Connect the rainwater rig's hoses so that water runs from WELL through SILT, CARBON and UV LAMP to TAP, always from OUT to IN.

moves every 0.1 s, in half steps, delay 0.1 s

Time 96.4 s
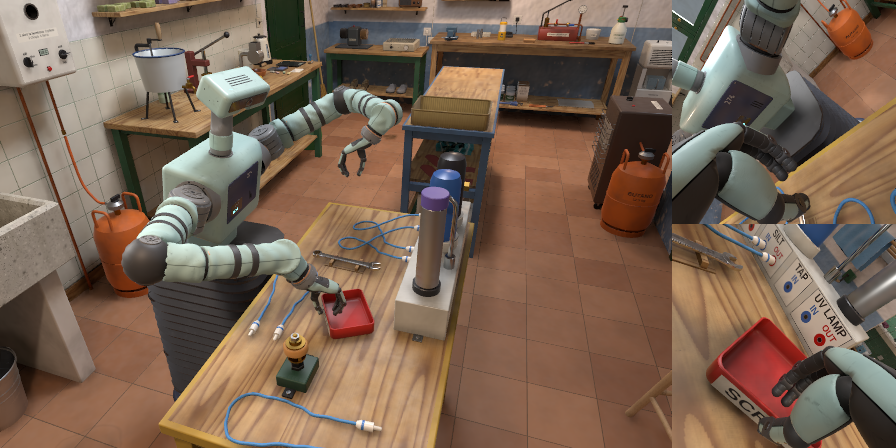C530 R493685470500600500599500511022t513522604i518557605m503557605e408619431 L512643575499599487600500496023t513478604i520443605m505443605e506605642

R495406495500532500500
R494406493500538500500
R495408491500538500500
R495408491498538501500e508472508
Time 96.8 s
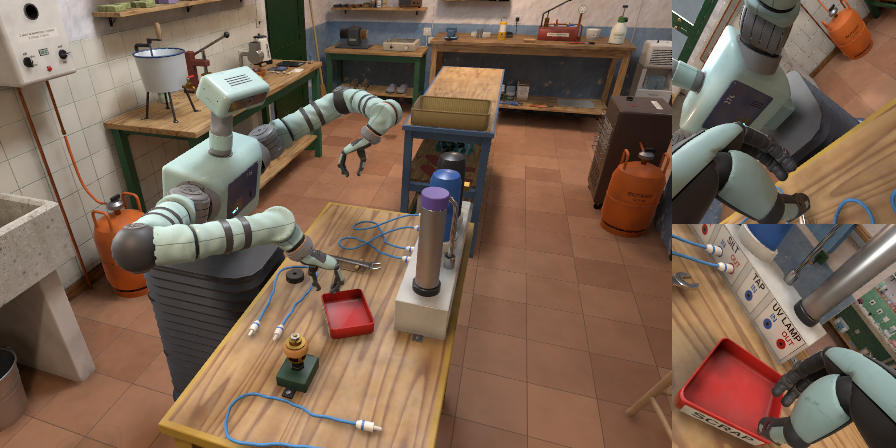C530 R492667468500600500599500490022t513522604i518557605m503557605e405614432 L512643575499599487600500496023t513478604i520443605m505443605e506605642

R495408491498538501500 Le499494496
R496412493500536500500
R496432495500528500500
R497456497500518500500
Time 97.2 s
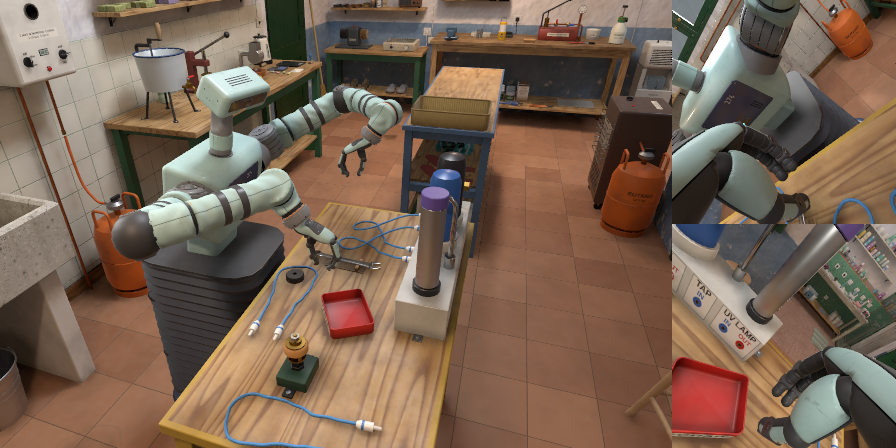C530 R492648466500600500593500462022t513522604i518557605m503557605e407609434 L512643575499599487600500496023t513478604i520443605m505443605e505604642

R498476499500510500500
L498496501
R498496501498500501500
hold
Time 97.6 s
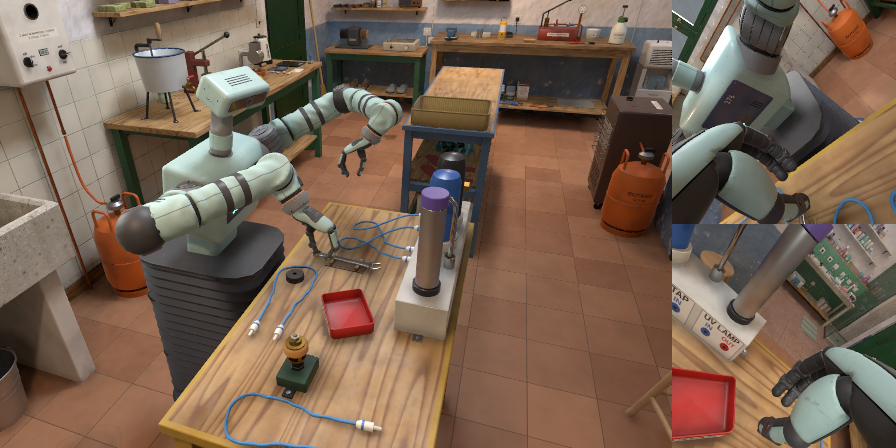C530 R491642465500600500589500454022t513522604i518557605m503557605e408607434 L512643575499599487600500496023t513478604i520443605m505443605e505604642

hold
R507518502500498500500
R519540501
R531560500500496500500
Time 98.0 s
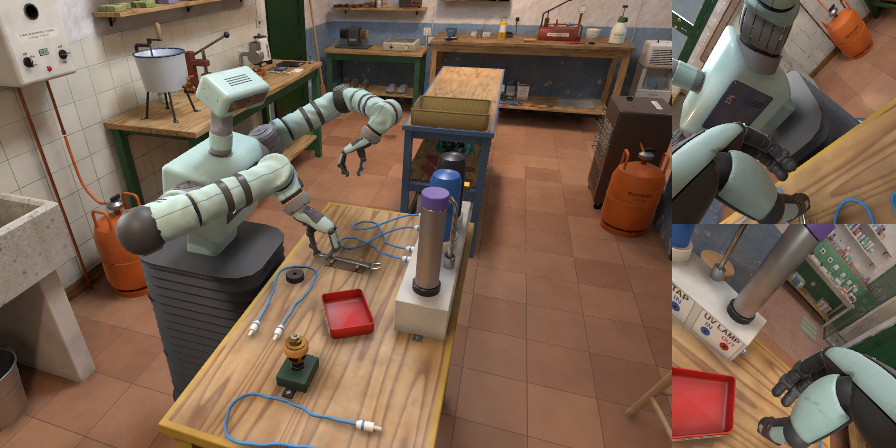C530 R493645465500600500589500455022t513522604i518557605m503557605e410608434 L512643575500599486600500496023t513478604i520443605m505443605e505604642

R539576499500494500500
R544584500499494498500 L498498501
R542588501499496498500
R540588501499496498500
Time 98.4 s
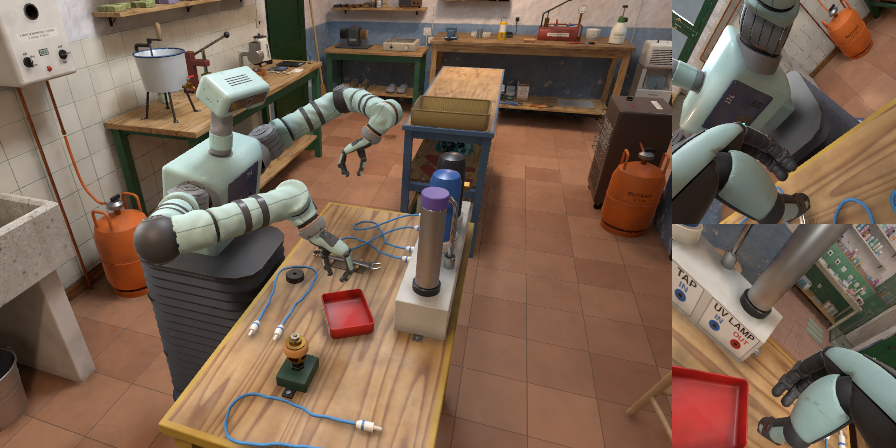C530 R502662465500600500591500458022t513522604i518557605m503557605e419615433 L512643575499599487600500496023t513478604i520443605m505443605e505604642

R538588502499494498500
R533590499
R526586497500496500500
R514562498
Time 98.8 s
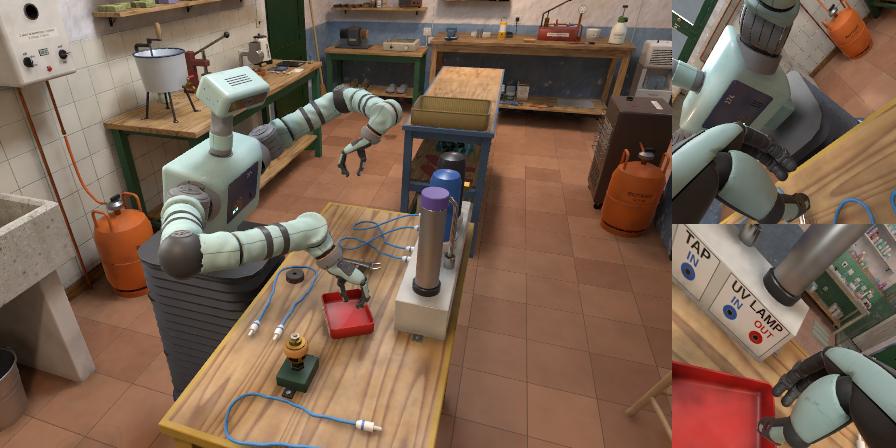C530 R510682465500600500592500461022t513522604i518557605m503557605e428624433 L512643575500599486600500496023t513478604i520443605m505443605e505604642

R504534499
R499512496
R500502492
R499498490
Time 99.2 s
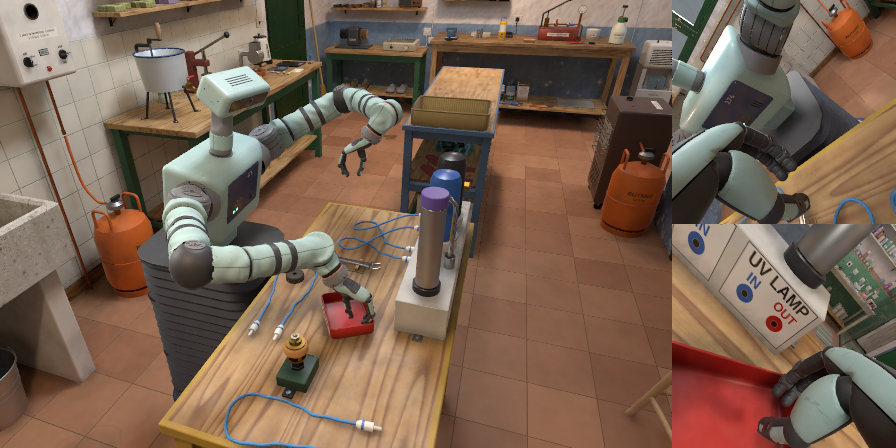C530 R511690464500600500592500462022t513522604i518557605m503556605e429627433 L512643575500599486600500496023t513478604i520443605m505443605e505604642

R497496490
R495496489
R495496489
R495498491
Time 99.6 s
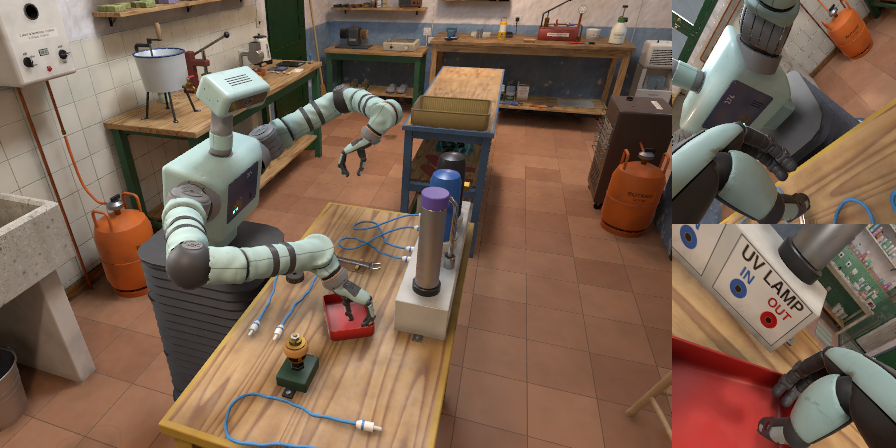C530 R511690462500600500592500462022t513522604i518557605m503556605e427626433 L512643575499599486600500496023t513478604i520443605m505443605e505604642

R496498493
R496496495
Rm501501500
Rm500501500
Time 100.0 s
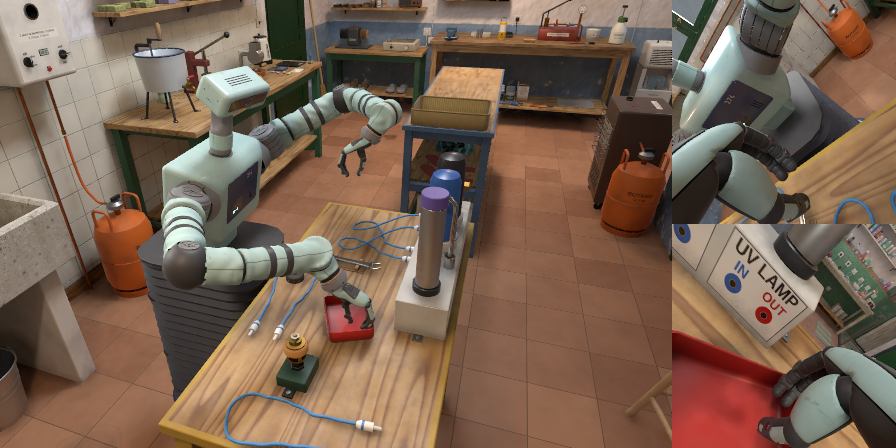C530 R511690460500600500592500462022t513522604i518557605m503556605e426626433 L512643575499599486600500496023t513478604i520443605m505443605e505604642

hold
R497494503
R495478505
R494458508
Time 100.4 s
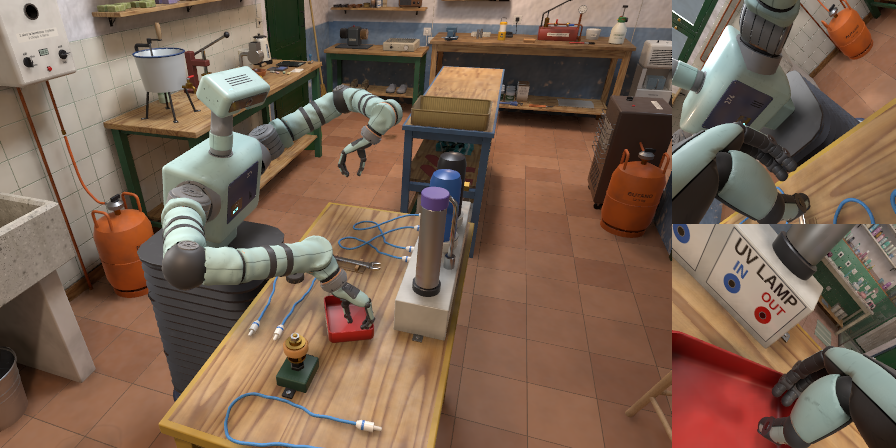C530 R511689460500600500592500462022t513522604i518557605m503557605e426626433 L512643575499599487600500496023t513478604i520443605m505443605e505604642

R483434505500504500500
R471416500500506500500
R462412496500508500500
R455414494500510500500
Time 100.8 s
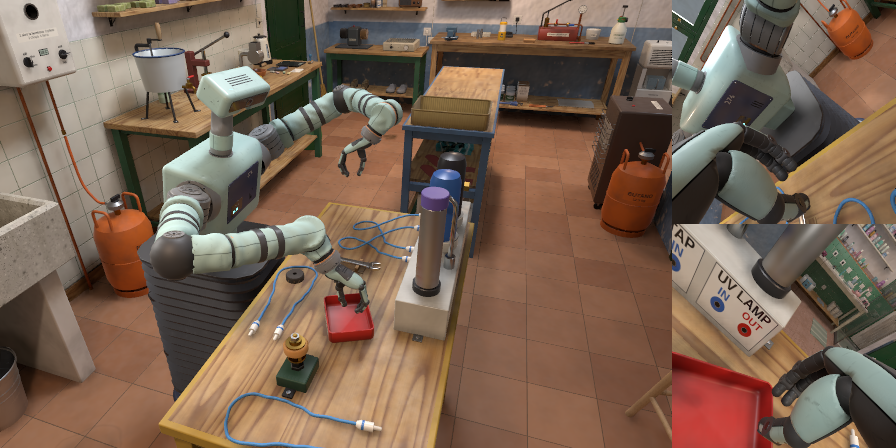C530 R505672460500600500591500458022t513522604i518557605m503557605e419618432 L512643575499599486600500496023t513478604i520443605m505443605e505604642

R452416491500512500500
R453416488500512500500
R453418488500512500500
R454420490501512502500
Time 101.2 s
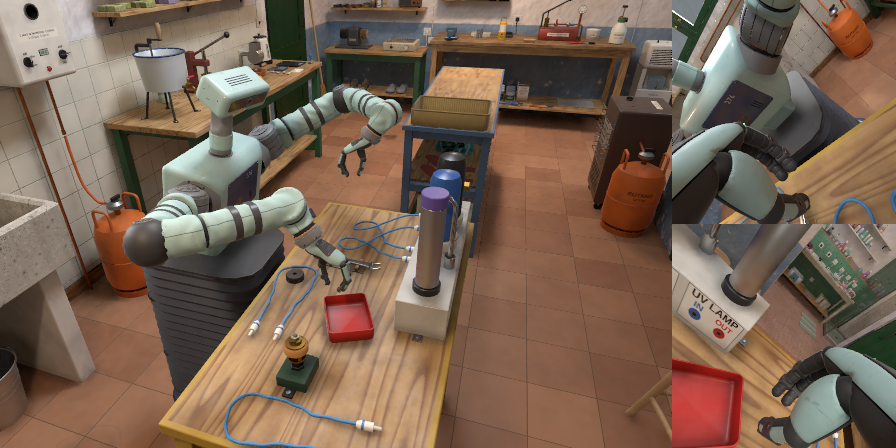C530 R495654457501600500587499450022t513522604i518557605m503557605e408611433 L512643575499599487600500496023t513478604i520443605m505443605e505604642

R462436492501508502500
R474458497501506502500
R487478499
hold
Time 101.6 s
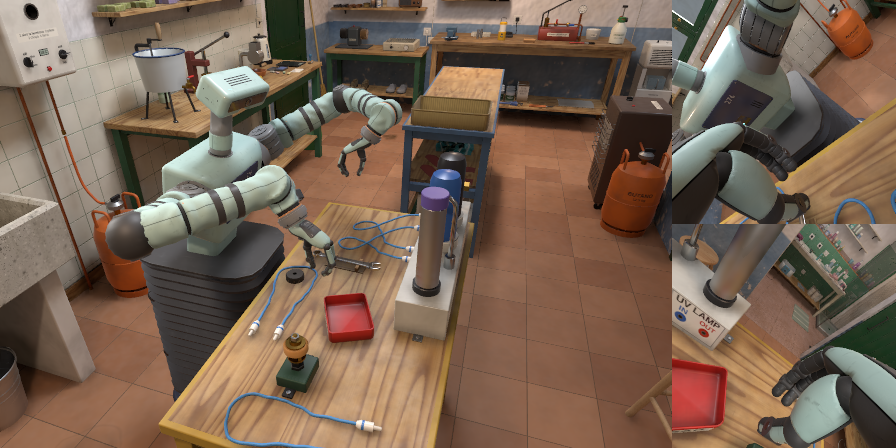C530 R489645456500600500584500446022t513522604i518557605m503557605e403609433 L512643575499599486600500496023t513478604i520443605m505443605e505604642

hold
hold
B500499500
B500492500
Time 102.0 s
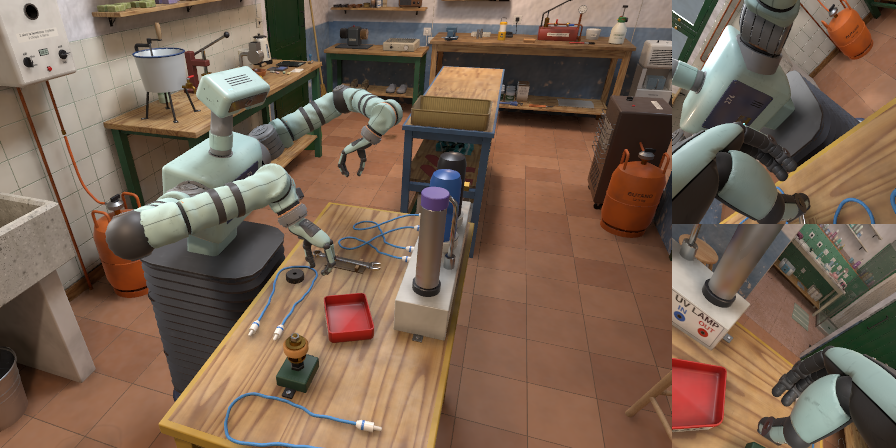C530 R490645456500600500584500446022t513522604i518557605m503557605e404609433 L512643575499599487600500496023t513478604i520443605m505443605e505604642

B500479500
B500465500
B500454500
B500446500
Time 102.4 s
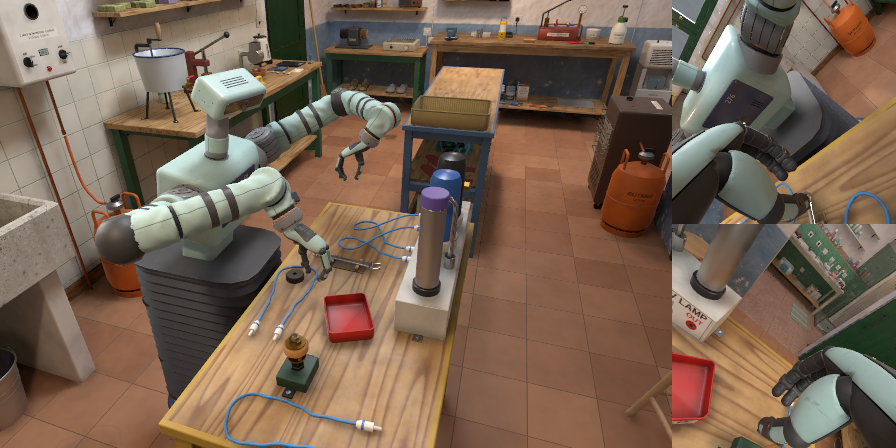C530 R486645444500600500584500446022t513522604i518557605m503557605e399609420 L508643562499599486600500496023t513478604i520443605m505443605e501604628

B500442500
R499496502 B500443500
B500448500
B500458500
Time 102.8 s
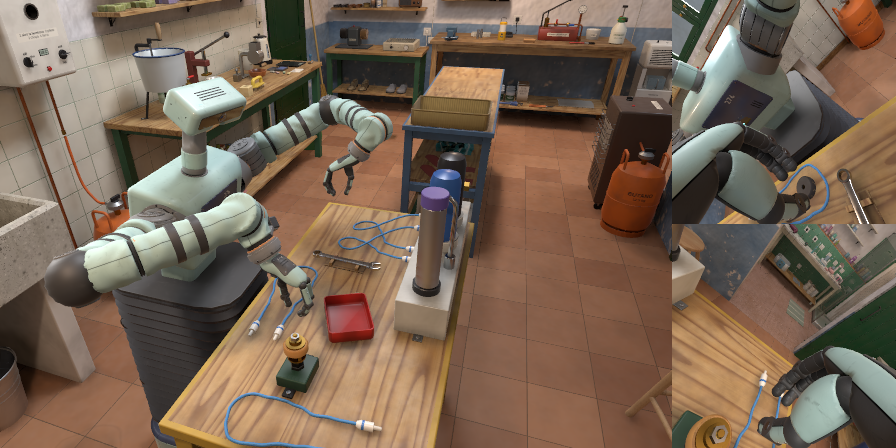C530 R478645418500600501584500446022t513522604i518557605m503557605e392609397 L500643537500599487600500496023t513478604i520443605m505443605e494604605

B500470500
B500484499
hold
hold
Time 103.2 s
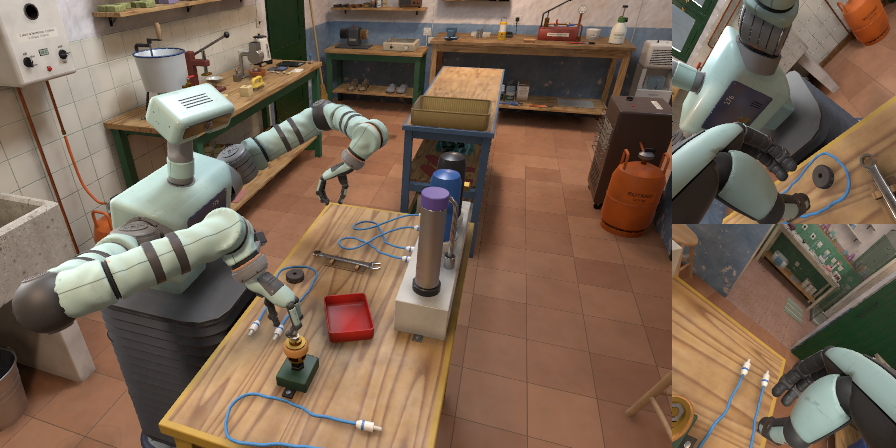C530 R475645410500600501584500446022t513522604i518557605m503557605e390609389 L497643529500599487600500496023t513478604i520443605m505443605e491604597

hold
hold
hold
hold
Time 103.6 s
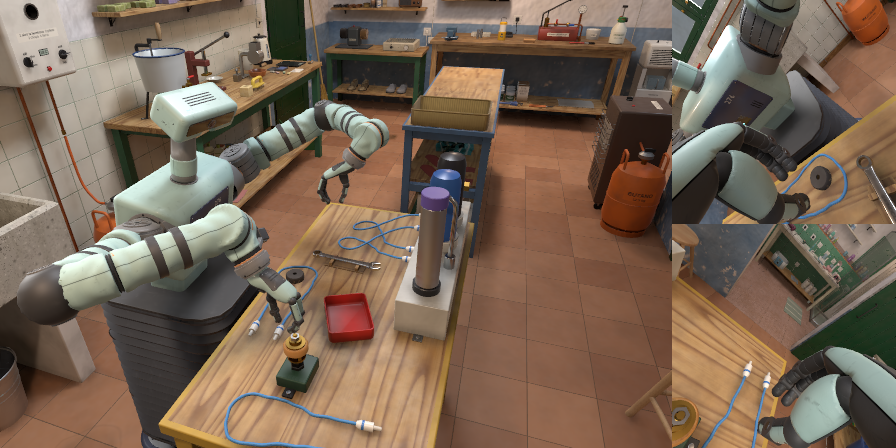C530 R475645412500600500584500446022t513522604i518557605m503557605e389609389 L498643530499599486600500495023t513478604i520443605m505443605e491604597

hold
hold
L497500503
L485506490500502500500
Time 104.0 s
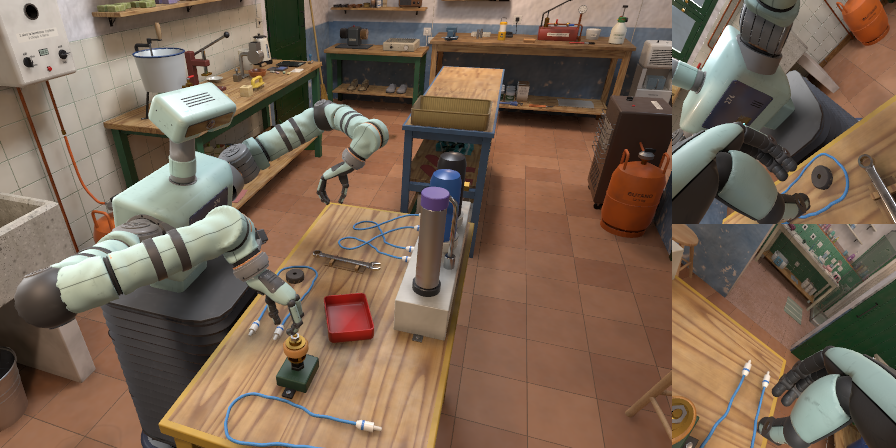C530 R475645411500600500584500446022t513522604i518557605m503557605e389609389 L498643530499599487600500496023t513478604i520443605m505443605e491604597

L472516473500504500500
L456528454502506499500
L444538443502506499500
L441540438500506500500
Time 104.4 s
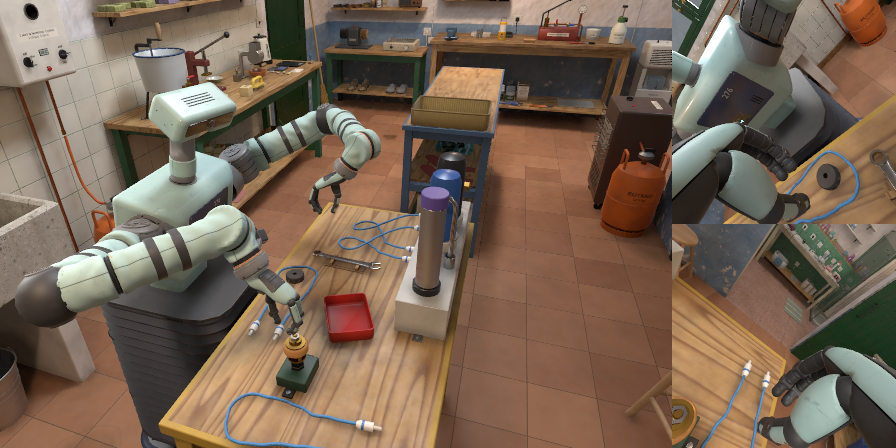C530 R475645411500600500584500446022t513522604i518557605m503557605e389609389 L489649520499599488600500492023t513478604i520443605m505443605e494607590

L439540438500508500500
L439542438500508500500
L439540438500508500500
L439540438500506500500
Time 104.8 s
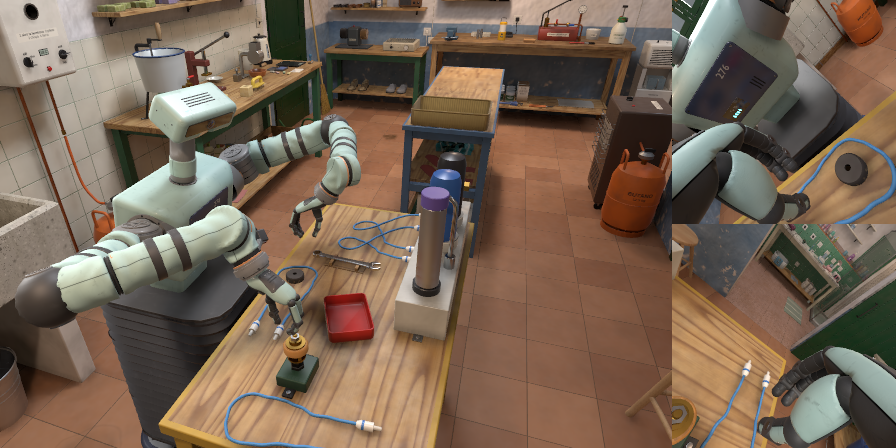C530 R475645411500600500584500446022t513522604i518557605m503557605e389609389 L478658508499599489599500486023t513478604i520443605m505443605e498610580

L439542438500506500500
L439542438500508500500
L439540438500508500500
L439540438500508500500
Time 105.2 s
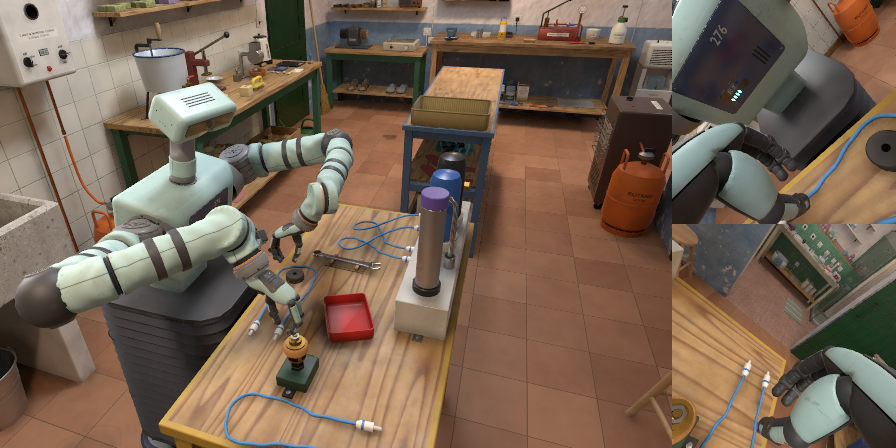C530 R475645411500600500584500446022t513522604i518557605m503557605e389609389 L466667493498600491598500481023t513478604i520443605m505443605e499616563

L441542438500506500500
L441542438500506500500
L442540444500506500500
L455532457498504499500
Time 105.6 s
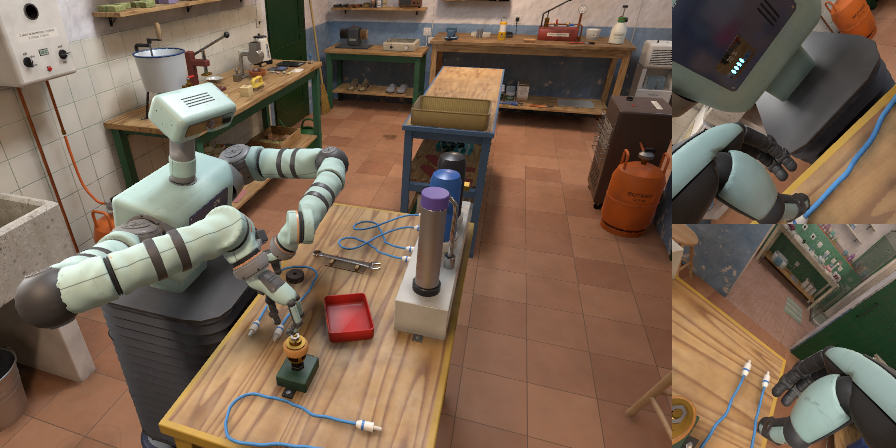C530 R475645411500600500584500446022t513522604i518557605m503557605e389609389 L453677479497600492597501475023t513478604i520443605m505443605e496622545

L471520471498502499500
L486508487
hold
L499498502
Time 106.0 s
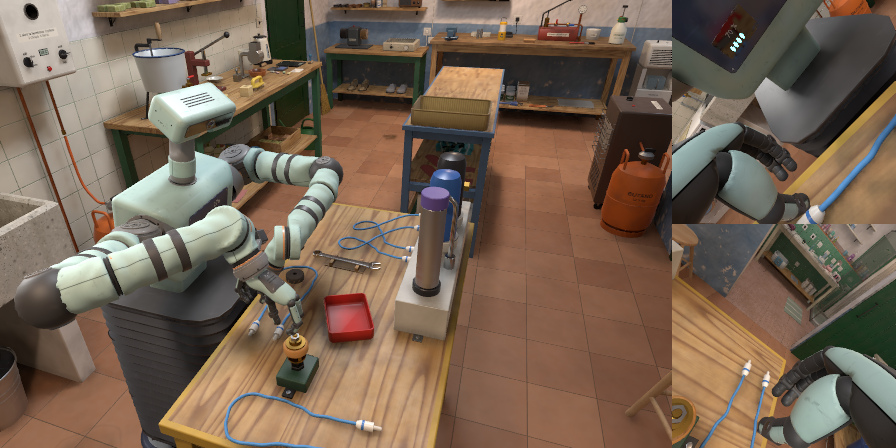C530 R475645411500600500584500446022t513522604i518557605m503557605e389609389 L448681473498600492596500474023t513478604i520443605m505443605e492625535

hold
L499500502
L502514501498500501500
L506532500496500501500
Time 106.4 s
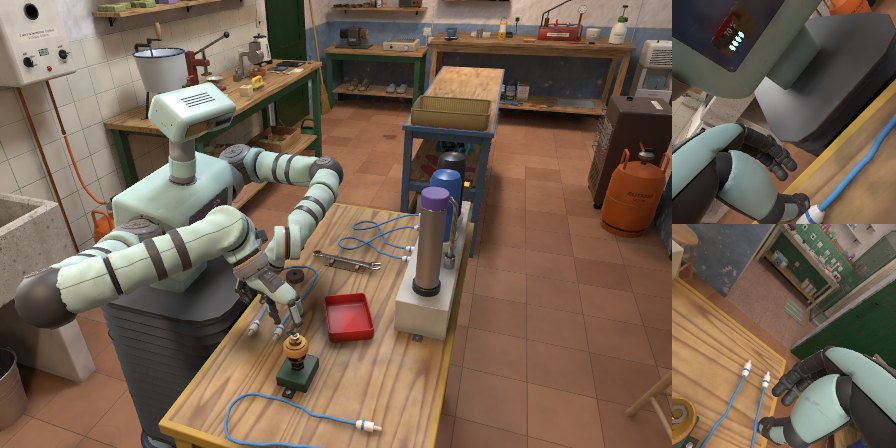C530 R475645411500600500584500446022t513522604i518557605m503557605e389609389 L448682473497600491597500474023t513478604i520443605m505443605e492626536

L506550500494500502500
L504558501
L502546501
L499526502498500501500
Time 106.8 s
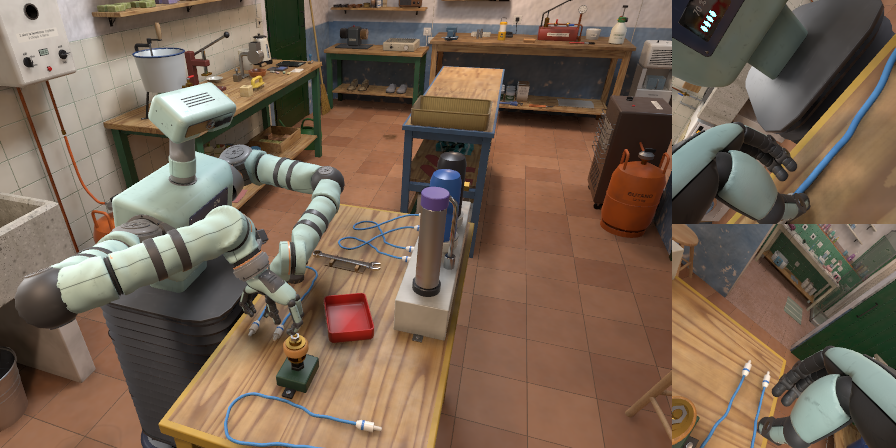C530 R475645411500600500584500446022t513522604i518557605m503557605e389609389 L450693472497599489597501474023t513478604i520444605m505443605e493632536

L499510502
hold
Lt500499500i500499501m500501500
Lt501489497i500504499m500506498
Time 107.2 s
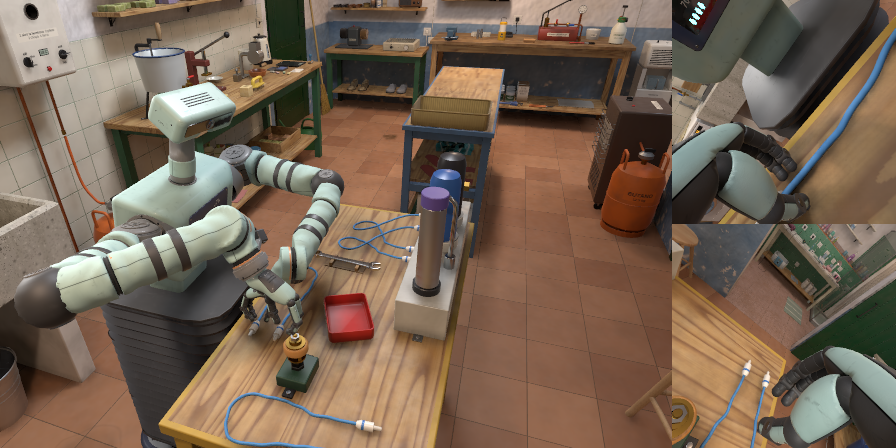C530 R475645411500600500584500446022t513522604i518557605m503557605e389609389 L449695472496599488597501474022t513478604i520444605m505443605e493635536

Lt503475491i499511497m500512495
Lt505464482i498518493m499518491
L499498502t504470483i498517494m499515493
Li498515494
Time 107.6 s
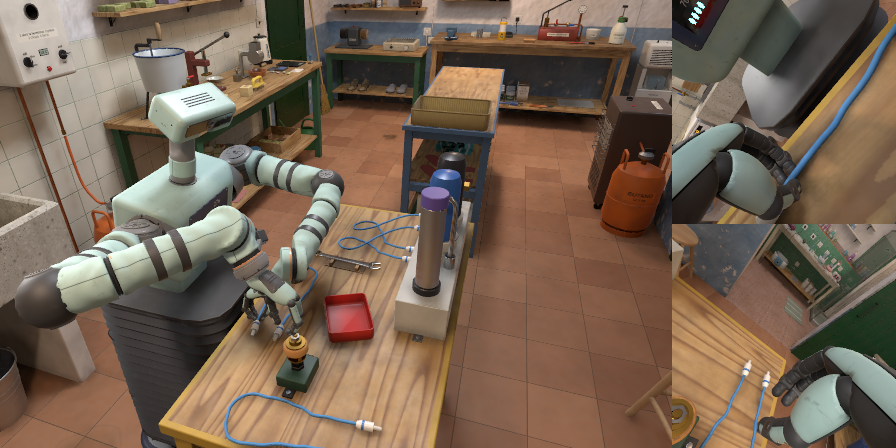C530 R475645411500600500584500446022t513522604i518557605m503557605e389609389 L450696472496599488597501474003t514465601i519449603m505451602e493635536

Lt504473484i498516494m499514493
Lt504472483i497517493m499515492
Lm499516492
Lt504471482i496518492m501516492
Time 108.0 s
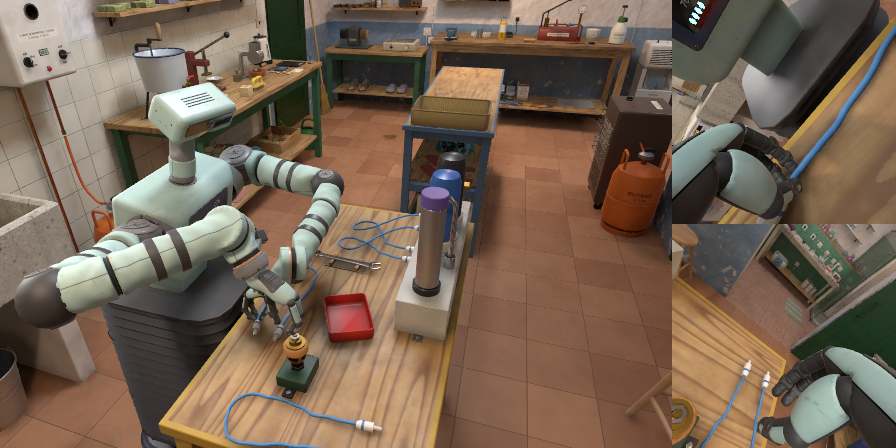C530 R475645411500600500584500446022t513522604i518557605m503557605e389609389 L450695472496599488597501474001t515465601i520449604m504453602e493635536

Li496520492
Lt503470481m498515492
Lt503469481
Lm499517491
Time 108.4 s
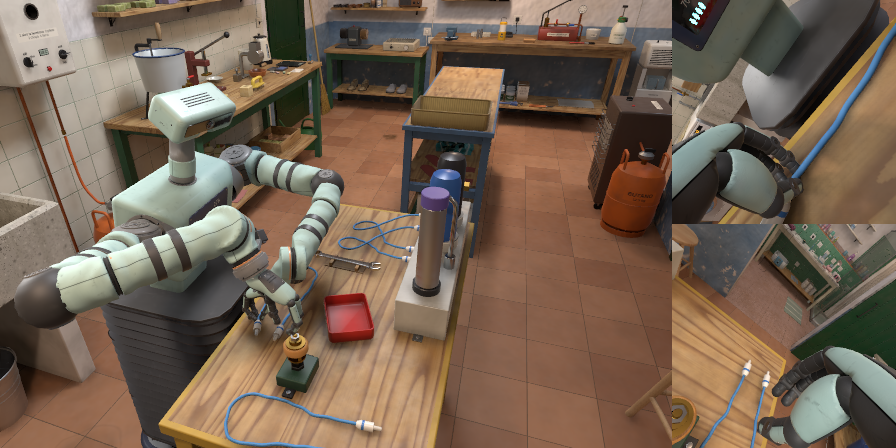C530 R475645411500600500584500446022t513522604i518557605m503557605e389609389 L449695472496599488597501474001t516466602i523450605m505454604e493635536

Lt503468480i494519491
Lt503467480i493520491m498517490
Lt503467479
Li495522490
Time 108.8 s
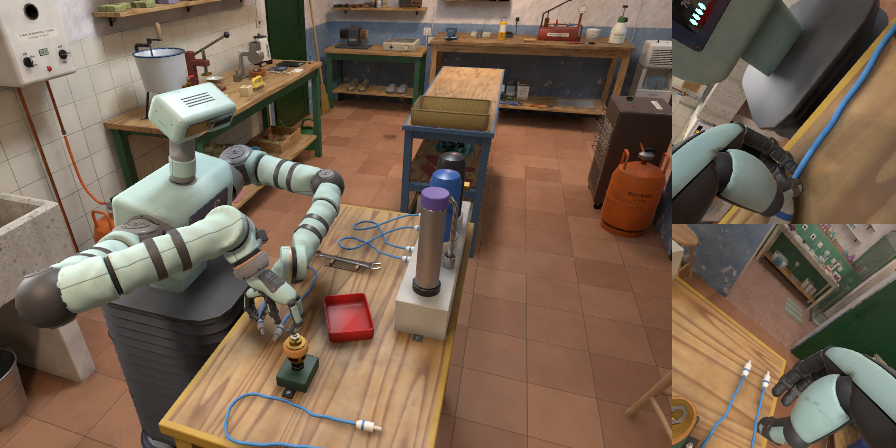C530 R475645411500600500584500446022t513522604i518557605m503557605e389609389 L450695472496599488597501474001t515465602i521449605m505455604e493634536

Lt503466478i494522490m499517489
hold
hold
hold
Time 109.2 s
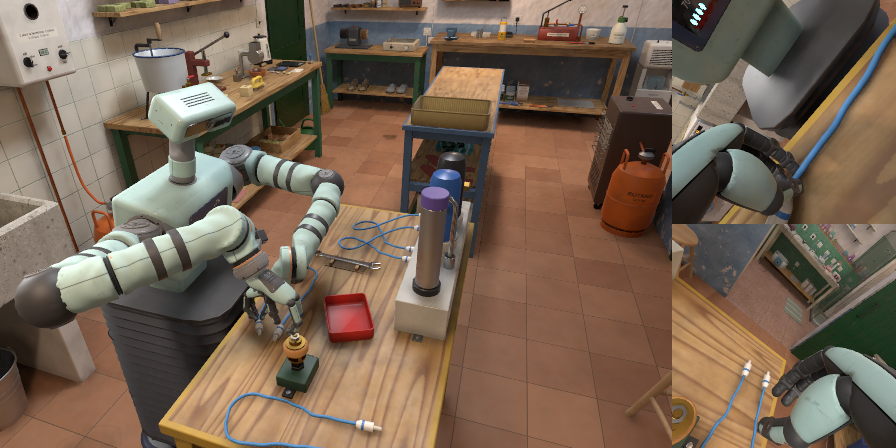C530 R475645411500600500584500446022t513522604i518557605m503557605e389609389 L450695472496599488597501474000t515465603i521450606m504455604e493634536

hold
L498498501
L499496502
L499496502m499518489
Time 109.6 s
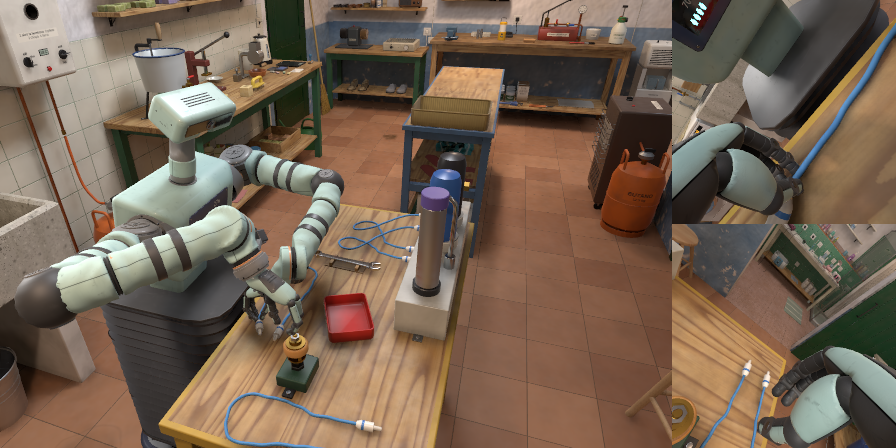C530 R475645411500600500584500446022t513522604i518557605m503557605e389609389 L450695472496599488597501474000t515465603i521450606m504455604e493634536

hold
L499496502t503468480i495521490m499516490
Lt502474486i496518492m499513492
Lt500480491i496515495m499510495
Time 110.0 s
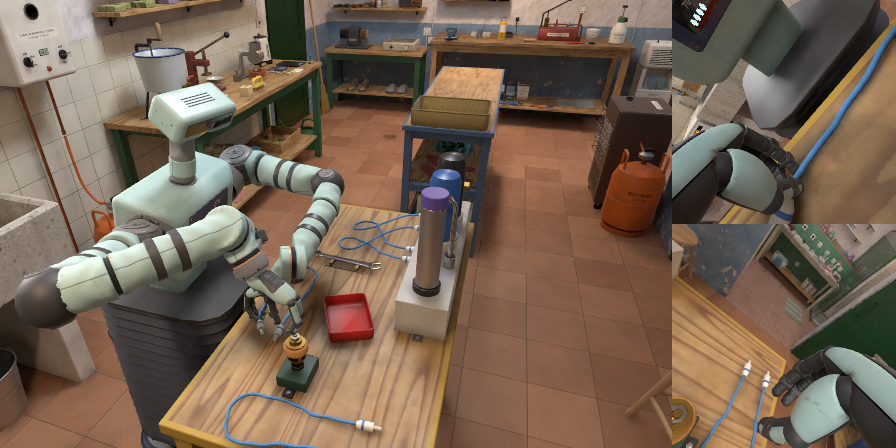C530 R475645411500600500584500446022t513522604i518557605m503557605e389609389 L450695472496599488597501474001t516465603i522450606m505455605e493634536

Lt500484494i496512496m499508496
hold
Lt500483493i497513495
hold
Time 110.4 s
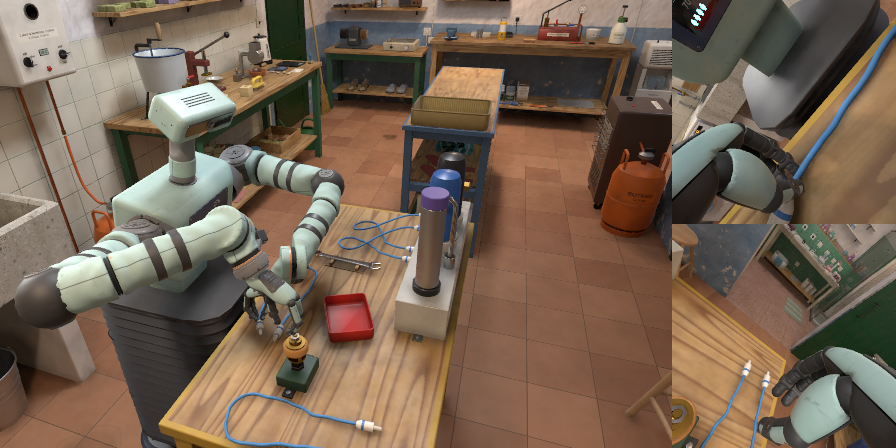C530 R475645411500600500584500446022t513522604i518557605m503557605e389609389 L450695472496599488597501474001t515466604i521449606m505455605e493634536

hold
hold
L501474504m500509495
L505450509499498498500
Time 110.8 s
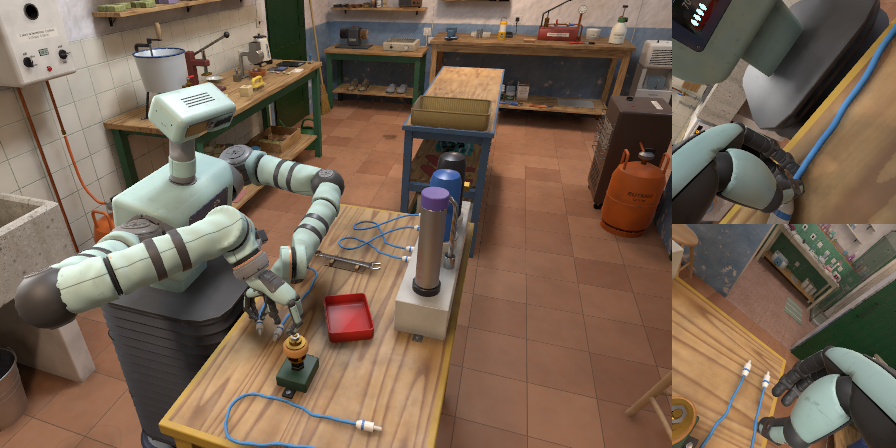C530 R475645411500600500584500446022t513522604i518557605m503557605e389609389 L450694472496599488597501474001t515466604i521449606m505455605e493634536

L514428521498492501500
L526414532498484501500
L537412542498480501500t500481492i497514495m499509495
L543414548498478501500t501477489i496516494m499511494
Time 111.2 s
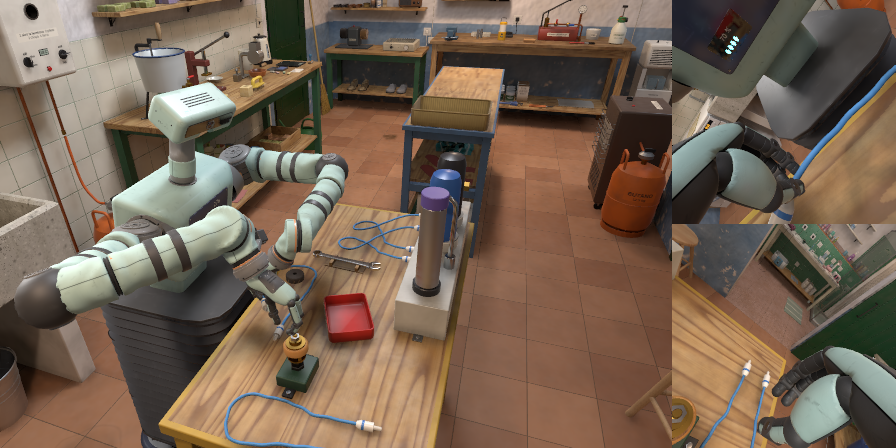C530 R475645411500600500584500446022t513522604i518557605m503557605e389609389 L455676478498599486599500484001t515466604i521449606m505455605e497623547

L543418550498478501500t501473486i496518492m499513492
L543418550498478501500t502470483i495520491m499515491
L545420550498478501500t503467479i494522489m498517489
L546420552498478501500t503464476i492522489m499519487e498460573
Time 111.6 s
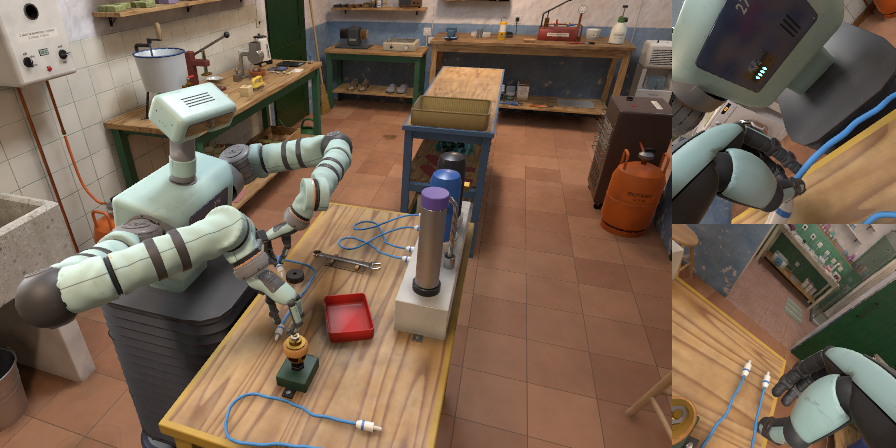C530 R475645411500600500584500446022t513522604i518557605m503557605e389609389 L465658489501599484600500502000t517466604i524451606m504454605e499615565

L545418550498478501500e492460569
L546418545500478500500e490466561
L552418531500478500500i492524488e487468543
L557422511498478501500e486466518
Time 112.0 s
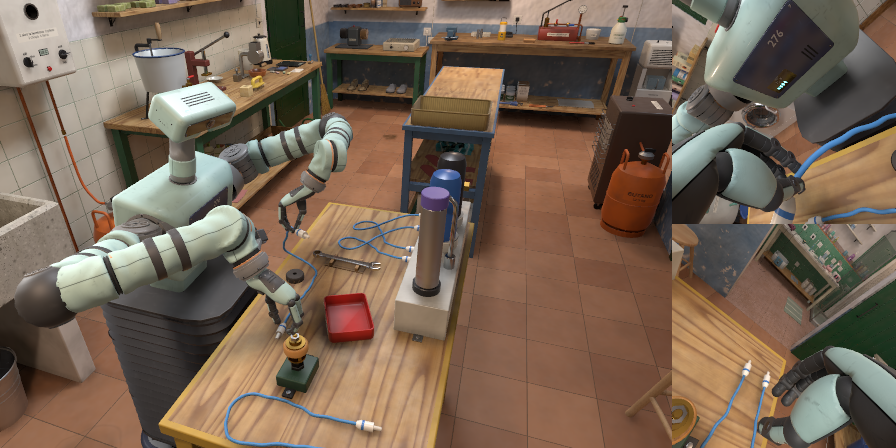C530 R475645411500600500584500446022t513522604i518557605m503557605e389609389 L474643498503598483599500516000t516465603i523449606m505456605e497608577

L557434475498478499500e491474482
L555454445498478499500e496484449
L558490432498478499500
L559520436498478499500
